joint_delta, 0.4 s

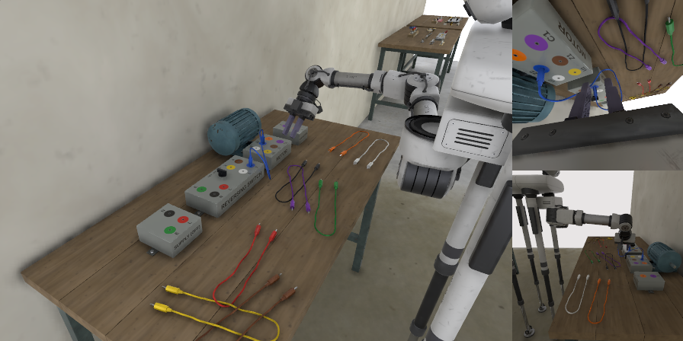R joints 83 102 -97 80 -39 81 93, 703 -274 130, 14 60 -79, -98 21 -1, 24. Torso joints 599. Base. Camera 232 741 646, 44 -73 -52, -86 -52 0

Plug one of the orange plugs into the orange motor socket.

R524468486377487604376508
